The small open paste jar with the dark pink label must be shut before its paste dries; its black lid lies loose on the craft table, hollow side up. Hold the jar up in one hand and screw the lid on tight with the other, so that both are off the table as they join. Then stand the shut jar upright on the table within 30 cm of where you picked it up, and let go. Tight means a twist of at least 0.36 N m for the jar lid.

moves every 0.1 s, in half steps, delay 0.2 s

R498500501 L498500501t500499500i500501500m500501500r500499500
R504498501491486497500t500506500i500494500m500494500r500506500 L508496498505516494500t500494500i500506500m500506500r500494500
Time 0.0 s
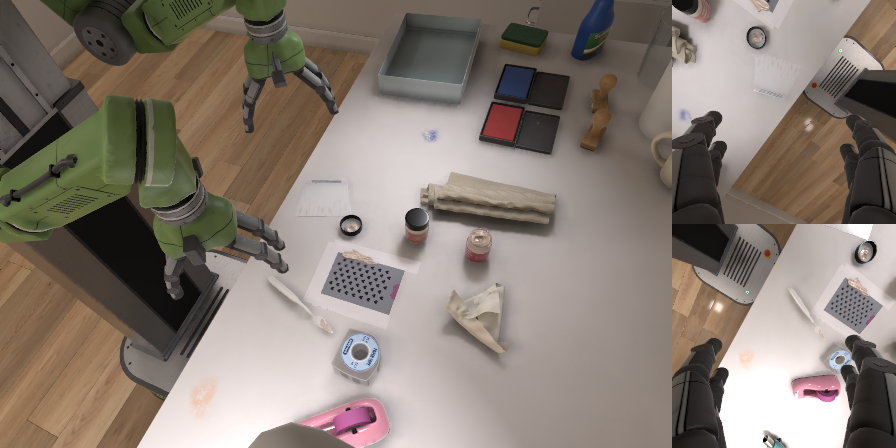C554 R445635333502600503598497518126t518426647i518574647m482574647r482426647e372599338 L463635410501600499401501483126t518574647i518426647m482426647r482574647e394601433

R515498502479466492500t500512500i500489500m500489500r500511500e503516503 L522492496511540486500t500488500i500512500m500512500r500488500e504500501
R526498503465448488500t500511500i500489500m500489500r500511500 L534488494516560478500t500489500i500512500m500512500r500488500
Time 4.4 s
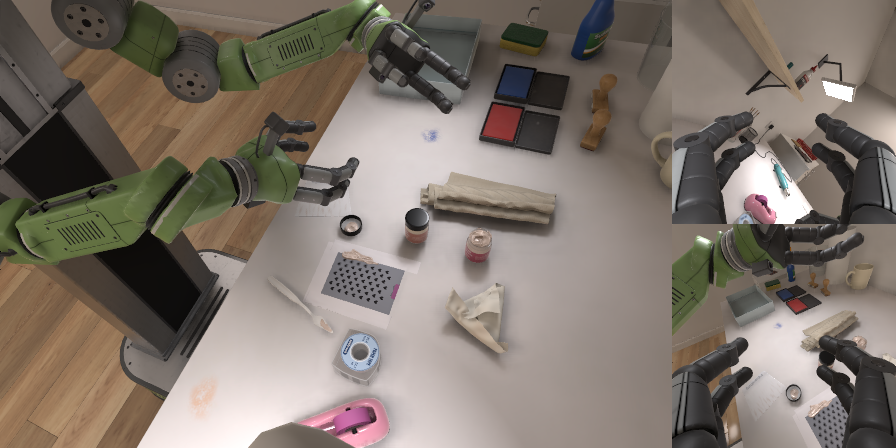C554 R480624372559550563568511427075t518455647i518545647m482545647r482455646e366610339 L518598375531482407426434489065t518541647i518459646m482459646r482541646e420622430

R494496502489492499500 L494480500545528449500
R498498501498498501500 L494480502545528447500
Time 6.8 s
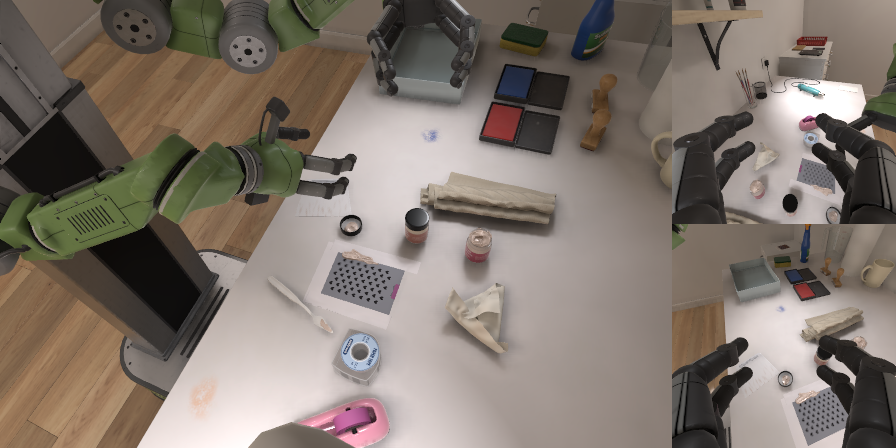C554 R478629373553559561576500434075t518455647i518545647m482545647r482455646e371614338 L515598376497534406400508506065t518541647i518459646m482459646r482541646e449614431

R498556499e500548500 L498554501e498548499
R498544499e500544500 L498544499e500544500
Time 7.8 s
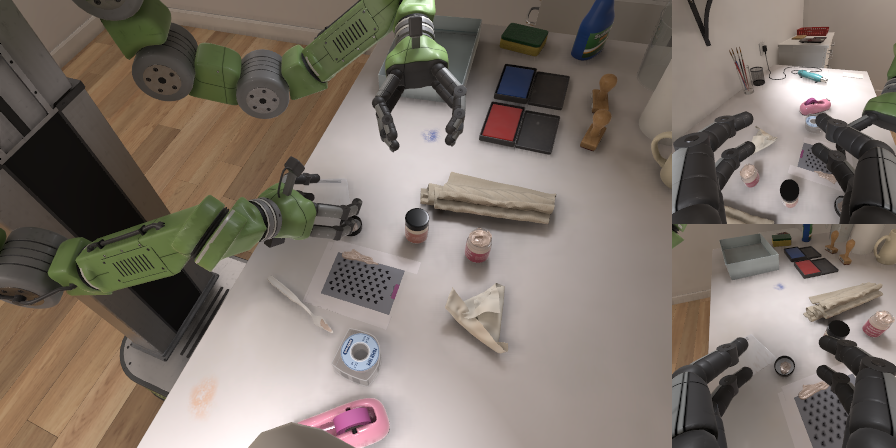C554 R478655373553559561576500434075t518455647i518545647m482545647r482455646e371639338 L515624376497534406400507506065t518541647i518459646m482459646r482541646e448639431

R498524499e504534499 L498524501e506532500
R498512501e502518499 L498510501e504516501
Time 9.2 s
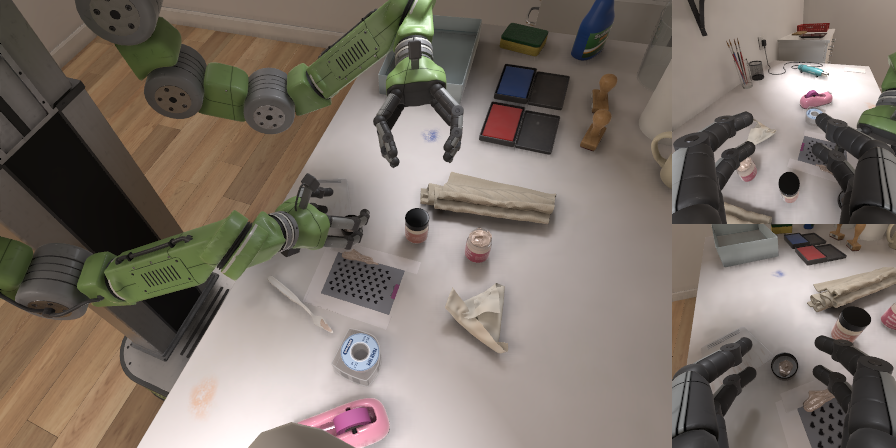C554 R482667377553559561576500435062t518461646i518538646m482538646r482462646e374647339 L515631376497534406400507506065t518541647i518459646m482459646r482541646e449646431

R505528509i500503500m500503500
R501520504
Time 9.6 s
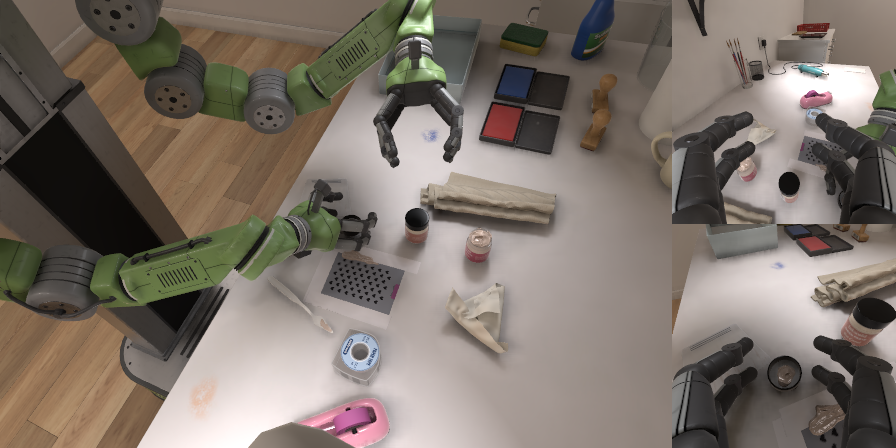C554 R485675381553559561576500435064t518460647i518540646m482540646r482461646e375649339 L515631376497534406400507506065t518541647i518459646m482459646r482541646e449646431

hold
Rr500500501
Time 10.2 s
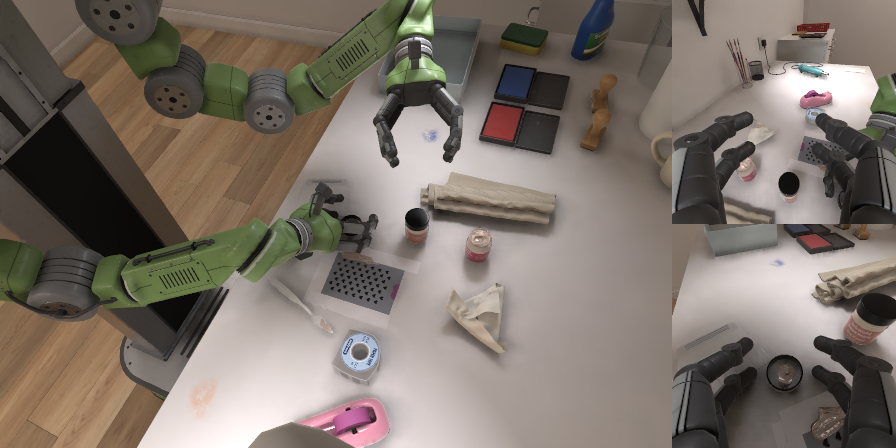C554 R485677381553559561576500434064t518460647i518540646m482540646r482461646e375650339 L515631376497534406400507506065t518541647i518459646m482459646r482541646e449646431

Rt500512500i500488500m500488500r500512500
Rt500511500i500489500m500489500r500512500
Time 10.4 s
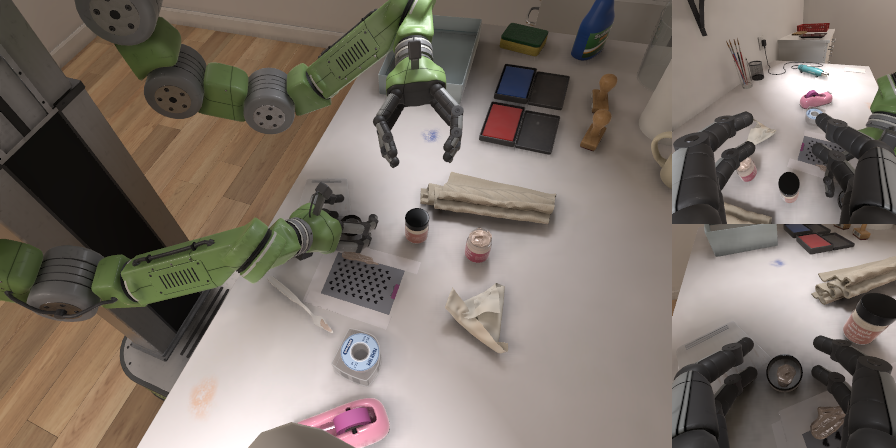C554 R485677381553559561576501434056t518464647i518536647m482536647r482462647e375650339 L515631376497534406400507506065t518541647i518459646m482459646r482541646e449646431

Rt500506500i500495500m500495500r500505500
Rt500501500i500499500m500498500r500502500
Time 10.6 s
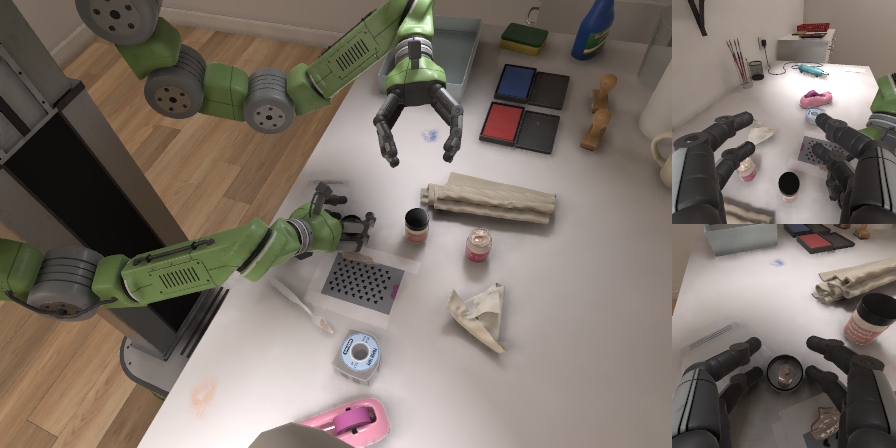C554 R485677381553559561576500434041t518472647i518529647m482529647r482471647e375650339 L515631376497534406400507506065t518541647i518459646m482459646r482541646e449646431

Rt500506498i500491497m500488497r500512497
Rt500513495i500481494m500479493r500521493
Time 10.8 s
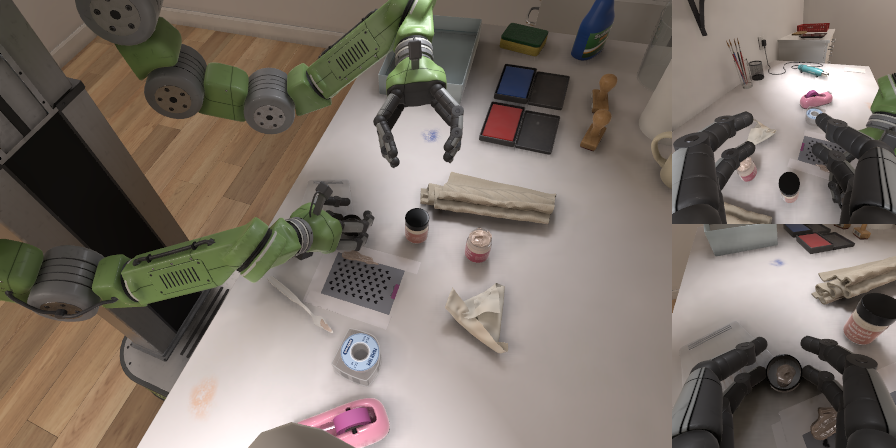C554 R485677381553559561576500434033t518476647i518525647m482528647r482472647e375650339 L515631376497534406400507506065t518541647i518459646m482459646r482541646e449646431

Rt500515494i500479492m500475491r500525491
Rt500495502i500507503m500498500r500503500
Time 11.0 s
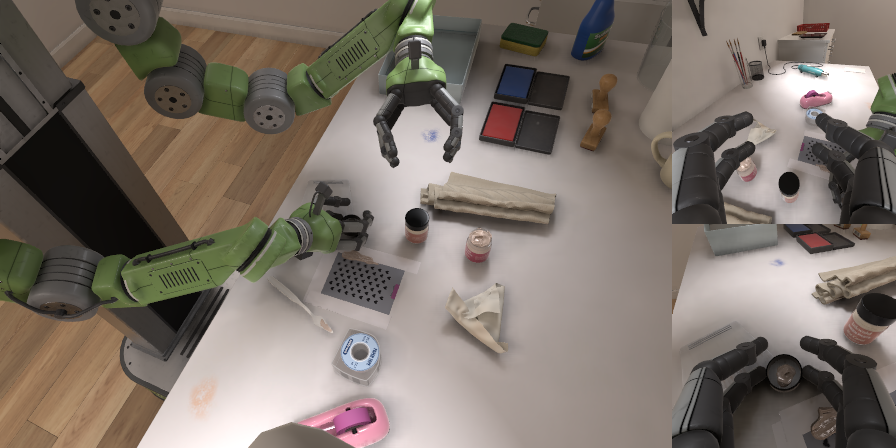C554 R485677381553559561576500434031t518477646i518524646m482527647r482472647e375650339 L515631376497534406400508506065t518541647i518459646m482459646r482541646e449646431

Ri500513505m500496500r500504500
R498498499i500514505m500495500r500505500
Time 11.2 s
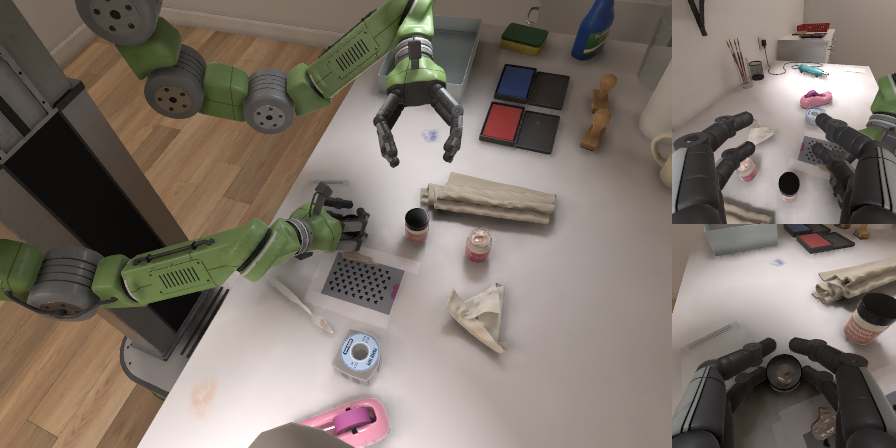C554 R485677381553559561576500434003t518489642i518508641m482526646r482473646e375650339 L515631376497534406400507506065t518541647i518459646m482459646r482541646e449646431

R499480498r500507500
R503454495m500493499r500508499
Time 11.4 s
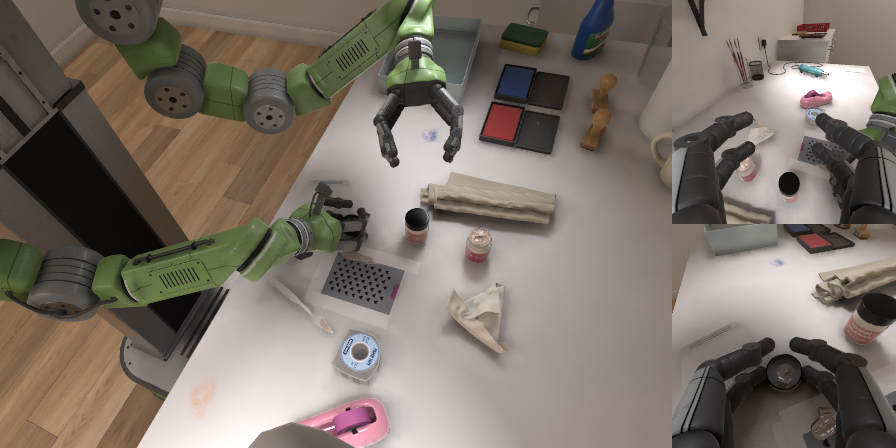C554 R485677381553559561576500434025t518479646i518520646m482527647r482472647e375650339 L515631376497534406400507506065t518541647i518459646m482459646r482541646e449646431

R511434486511502503500m500492499r500509499
R518428478528508510500m500491498r500509498
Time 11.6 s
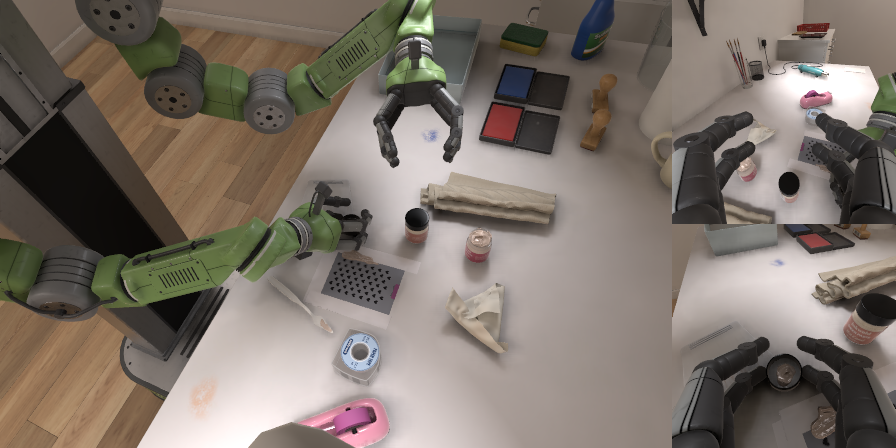C554 R485674381553559561576500434029t518477647i518522646m482527647r482473648e376649339 L515631376497534406400507506065t518541647i518459646m482459646r482541646e449646431

R522436475538512516500m500490498r500510498
R523446472543512516500m500489498r500510497
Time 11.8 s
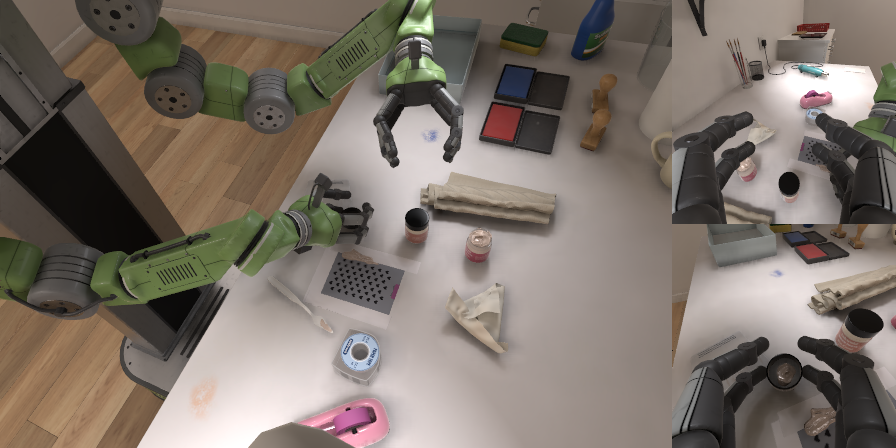C554 R487666379553556564574506433030t518477647i518523646m482527648r482473648e379647338 L515631376497534406400508506065t518541647i518459646m482459646r482541646e449646431

R523456472544512516500m500489497r500511497
R523462472544512516500m500488497r500512496
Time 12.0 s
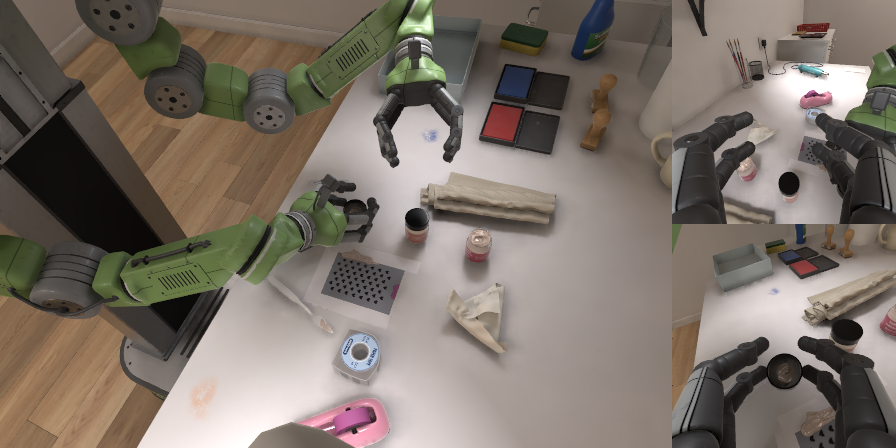C554 R489660376552549569570521432030t518477647i518523646m482527648r482473648e382645337 L515631376497534406400507506065t518541647i518459646m482459646r482541646e449646431

R521468473543512516500m500487497
R521472473543514516500m500486496r500513496
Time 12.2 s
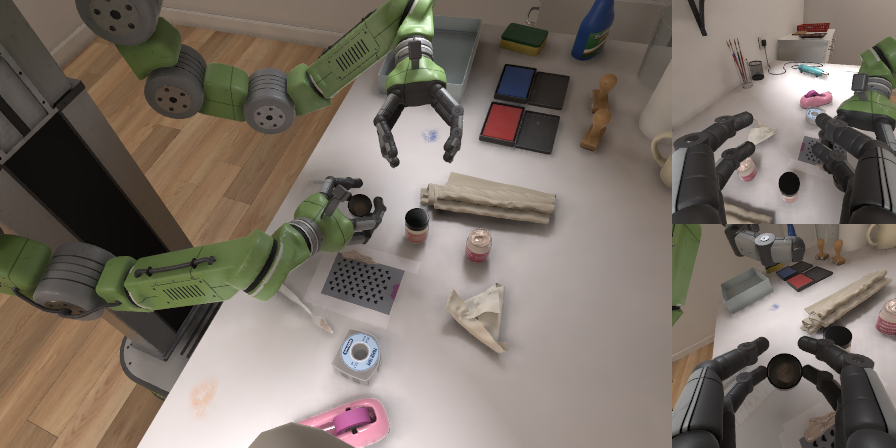C554 R492655373553540575565537434030t518477647i518523646m482527648r482474648e385644336 L515631376497534406400507506065t518541647i518459646m482459646r482541646e449646431

R521474473545514518500
R521476473545514518500m500485496r500514496
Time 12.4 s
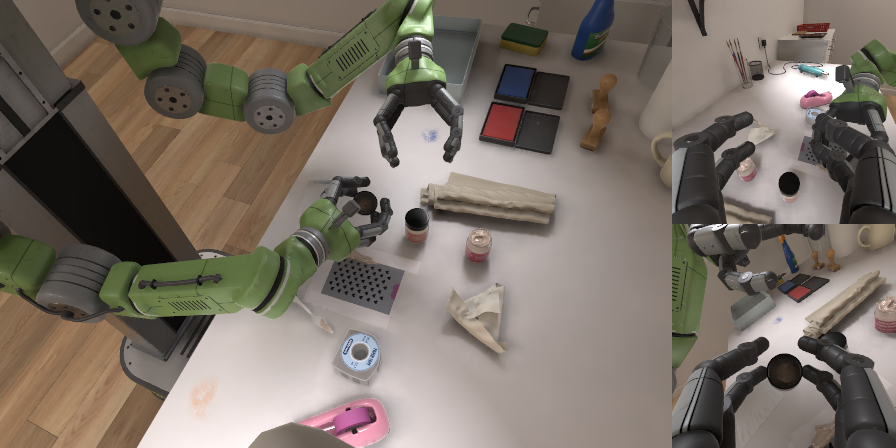C554 R495651370554532578560551438030t518477647i518523646m482527648r482474647e386644335 L515631376497534406400507506065t518541647i518459646m482459646r482541646e449646431

R521480473543514516500m500484495
R522482475543514516500r500515495
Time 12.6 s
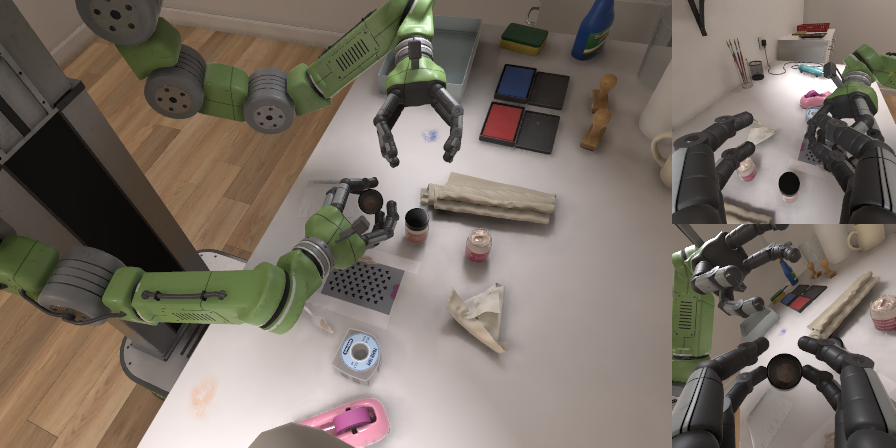C554 R497649368556524579554562443030t518477647i518523646m482527648r482474647e387644334 L515631376497534406400508506065t518541647i518459646m482459646r482541646e449646431

R520484475543512516500m500483495r500516495 L496500495
R520484475543512516500m500483495 L497502490
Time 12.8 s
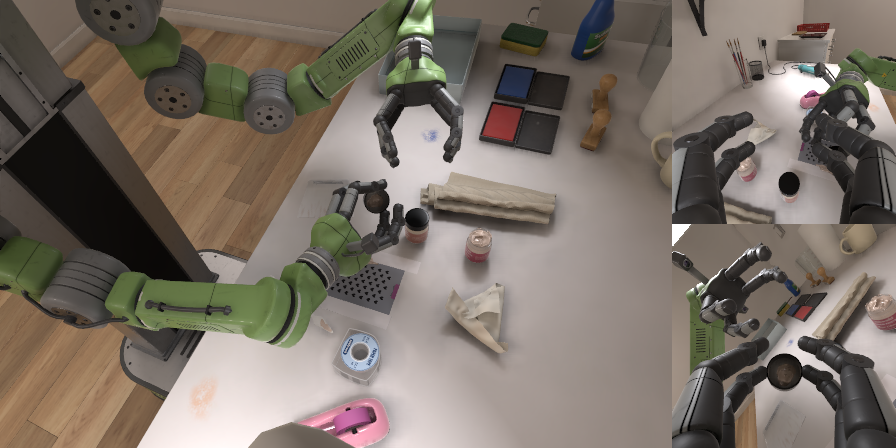C554 R500647365558515580547574452030t518477647i518523646m482527648r482474647e388644333 L515631376497534406400507506065t518541647i518459646m482459646r482541646e449646431

R520486477544514516500m500482494r500517495 L498504486
R520488477544514516500r500518495 L499504482
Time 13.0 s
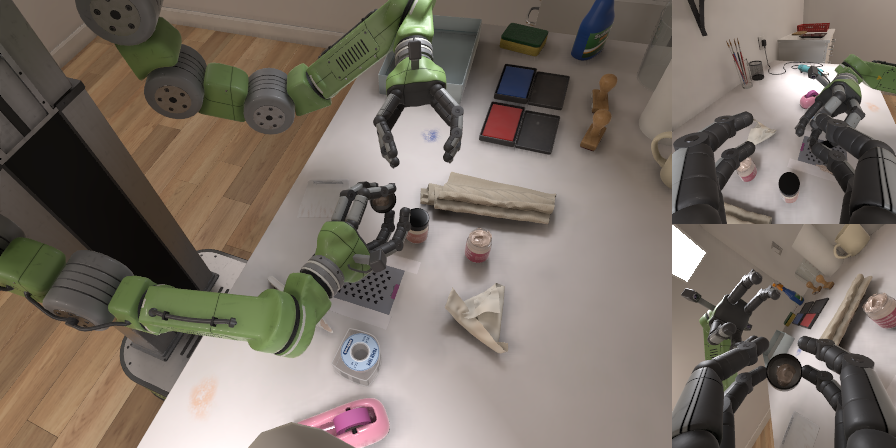C554 R502645363561506579540584463030t518477647i518523646m482526647r482473647e389645333 L515631375497534406400507506065t518541647i518459646m482459646r482541646e449646431

R520490477543514516500m500481494 L497506478
R520492477543514516500m500481494r500519494 L497506478
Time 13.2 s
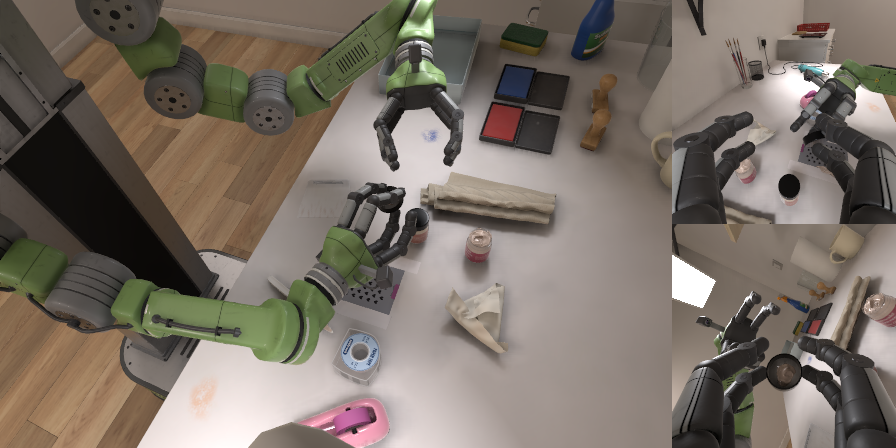C554 R506643359566495575531593480030t518477647i518523646m482526647r482473647e389646332 L515632373497534406400507506065t518541647i518459646m482459646r482541646e449647430

R521492479543514516500m500480494r500520494 L498506480
R521494479543514516500 L498506480502500499500
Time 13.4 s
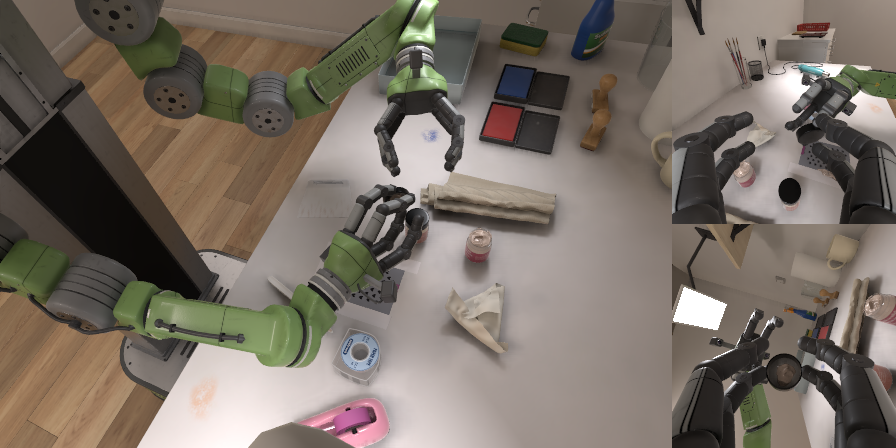C554 R508642356570487570524597494030t518477647i518523646m482526647r482473647e389646332 L515633371497534406400507506065t518541647i518459646m482459646r482541646e448647429

R521496479540512515500m500479493r500521493 L496506480
R518496482535510512500 L497504484
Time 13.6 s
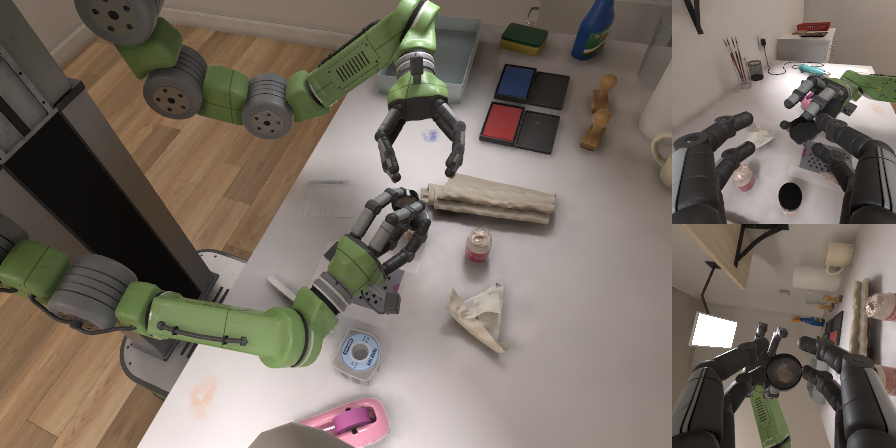C554 R510641355574483565519598505030t518477647i518523646m482526647r482473647e389647333 L515634369497534406400508506065t518541647i518459646m482459646r482541646e448647429

R514498485526508511500m500478493r500522493 L498502488
R512502490519506509500r500523493 L497500490
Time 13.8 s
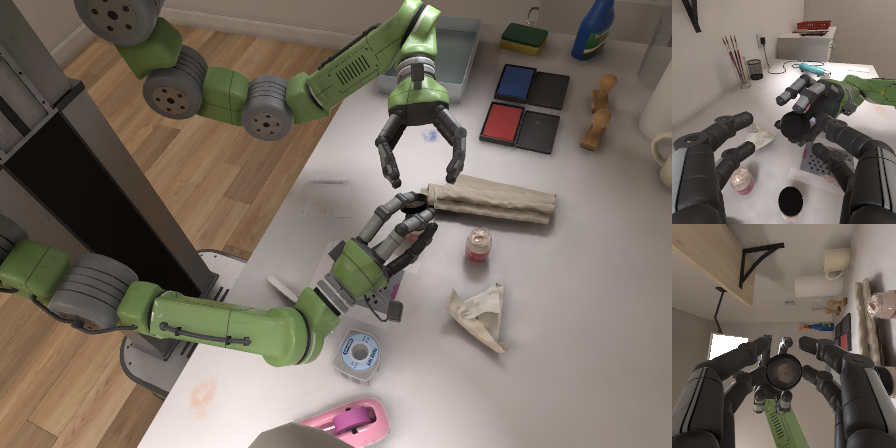C554 R514640351578476557513597523030t518477647i518523646m482526647r482474647e390647333 L515635367497535406400508506065t518541647i518459646m482459646r482541646e448648428

R507500494509504503500m500477492 L496500495
R499500498502502501500r500524492 L498500499
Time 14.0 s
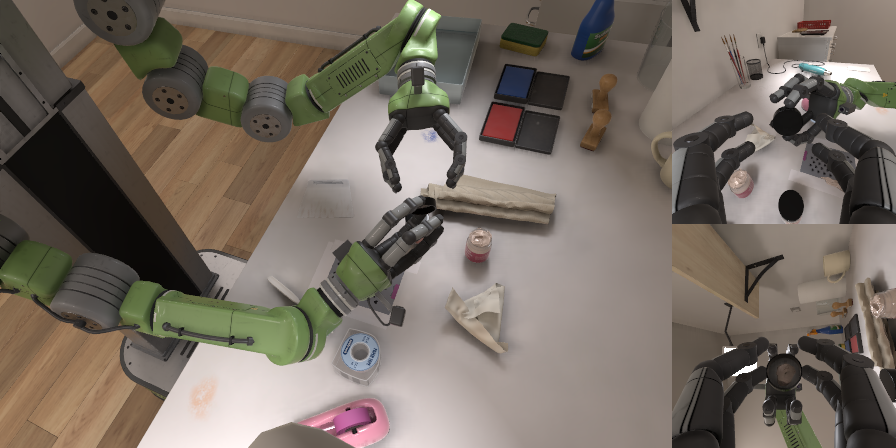C554 R515640350581475553509595531030t518477647i518523646m482526647r482474647e390648333 L515635365497535406400507506065t518541647i518459646m482459646r482541646e448648427

Rm500476492
Rr500525492
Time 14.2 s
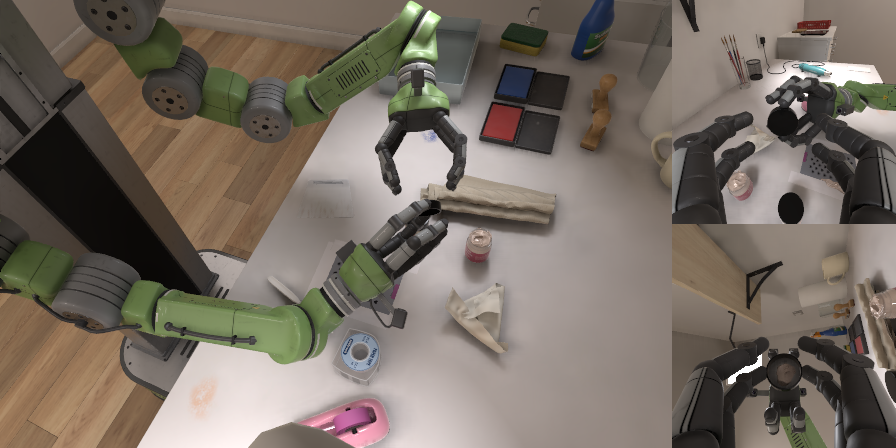C554 R516641349582474552509594534030t518477647i518523646m482526647r482474647e390648333 L515635365497535406400508506065t518541647i518459646m482459646r482541646e448648427

Rm500475491
R498498499r500526491
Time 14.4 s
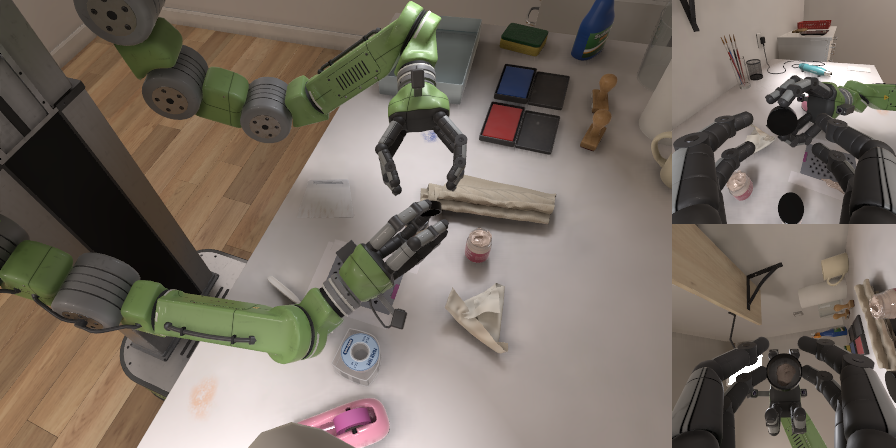C554 R516641349582474551508594534030t518477647i518523646m482526647r482474647e390648333 L515635365497535406400508506065t518541647i518459646m482459646r482541646e448648427

Rm500474491 L499500496t500496500i500504500m500504500r500496500
Rr500527491 L499504484t500495500i500505500m500505500r500495500
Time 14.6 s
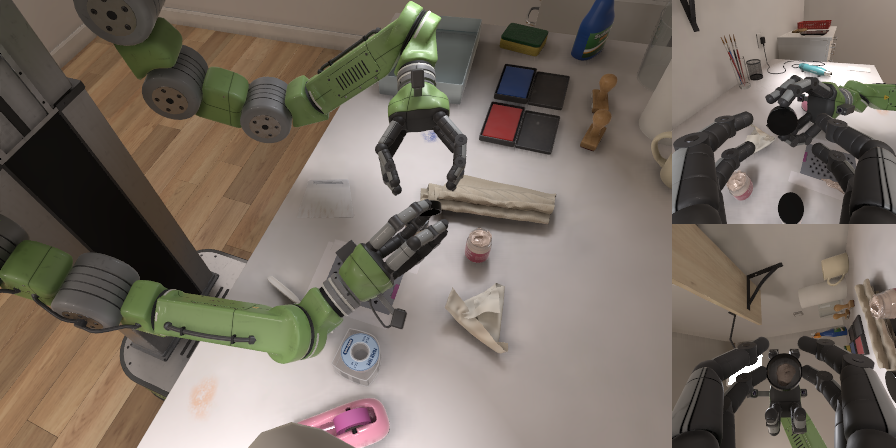C554 R516641349582474551508594534030t518477647i518523646m482526647r482474647e390648333 L515635365497535406400508506065t518541647i518459646m482459646r482541646e448648427

Rm500473490 L498508473498498501500t500495500i500505500m500505500r500495500
Rr500528490 L497510470t500495500i500505500m500505500r500495500
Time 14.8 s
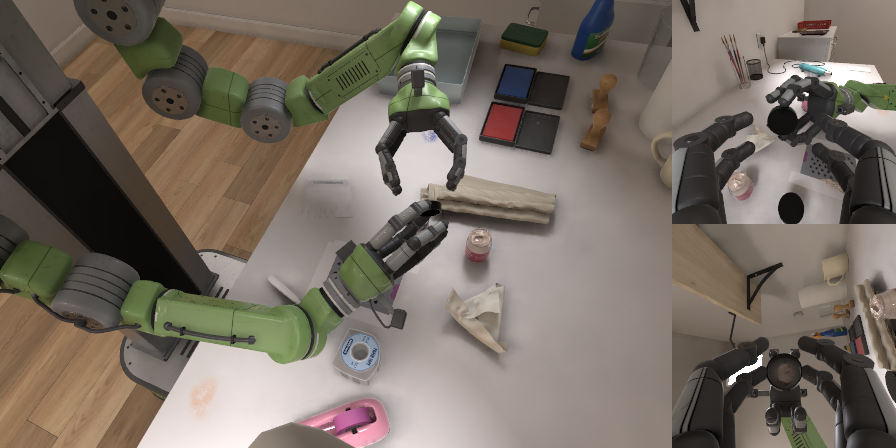C554 R516640349582474551508594534030t518477647i518523646m482526647r482474647e390648333 L515635365497535406400508506064t518540647i518460646m482460646r482540646e448648427

Rm500472490 L498510471t500495500i500505500m500505500r500495500
Rm500472489r500529490 L497508476t500495500i500505500m500505500r500495500
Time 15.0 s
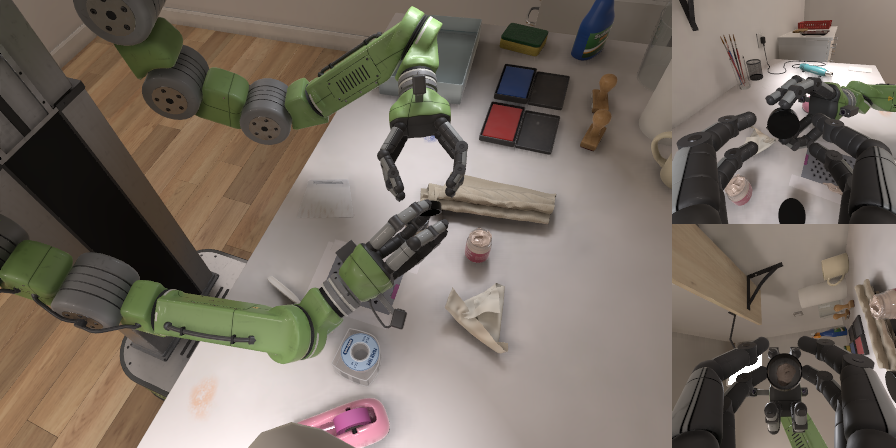C554 R516641349582474551508594534030t518477647i518523646m482526647r482474647e390648333 L515637361498534406400507505056t518536647i518464646m482464646r482536646e447649425

Rm500471489r500529489 L497504484t500495500i500505500m500505500r500495500
L499500490t500495500i500504500m500504500r500496500
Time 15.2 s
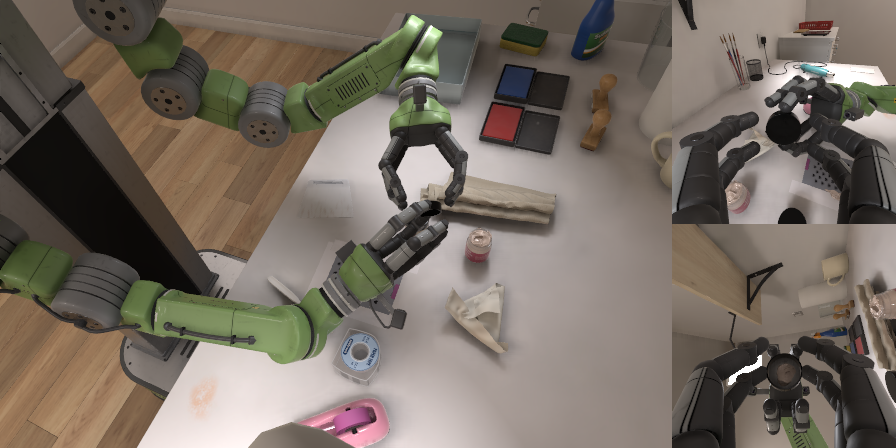C554 R516640349582474551508594534030t518477647i518523646m482526647r482474647e390648333 L515638358498534406400507505050t518533647i518467646m482467646r482533646e447649424

Rm500470489r500530489 L498500494t500495500i500504500m500504500r500496500
Rm500470488 Lt500495500i500504500m500504500r500496500
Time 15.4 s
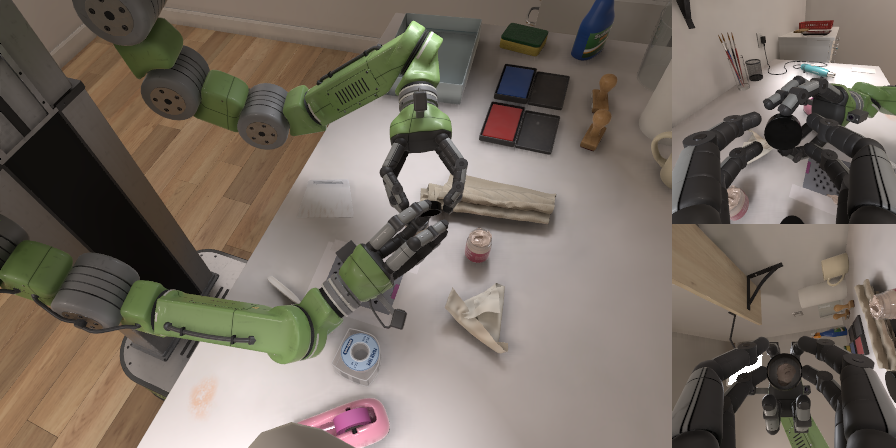C554 R516641349582474551508594534030t518477647i518523646m482526647r482474647e390648333 L515638356498534406400507505044t518530647i518469646m482469646r482531646e447649424

Rm500469488r500531488 Lt500495500i500504500m500504500r500496500
Lt500495500i500504500m500504500r500496500
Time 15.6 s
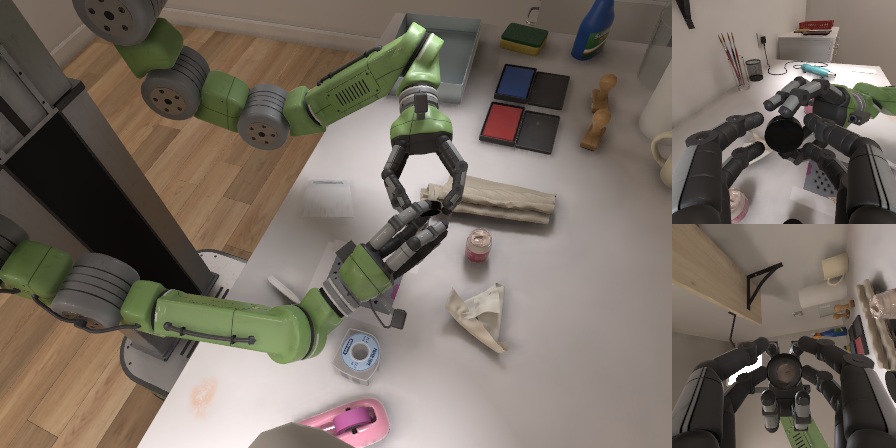C554 R516641349582474551508594534030t518477647i518523646m482526647r482474647e390648333 L515639356498534406400507505039t518526647i518472646m482472646r482528646e447649424

Rm500468487 Lt500495500i500504500m500504500r500496500
Rr500532487 Lt500500499i500504500m500504500r500496500
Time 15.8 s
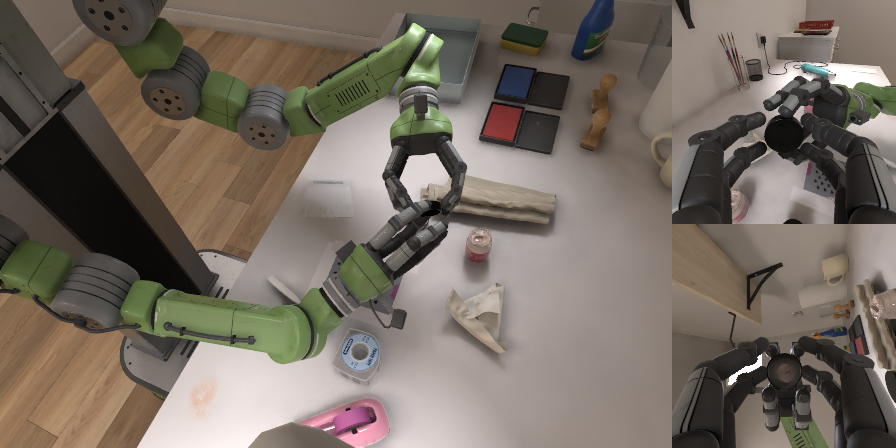C554 R516641349582474551508594534030t518477647i518523646m482526647r482474647e390648333 L515639356498534406400507505034t518524647i518473646m482473646r482527646e447649424

Rm500467487 Lt500500499i500504500m500504500r500496500
Rm500467486 Li500504500m500504500r500496500
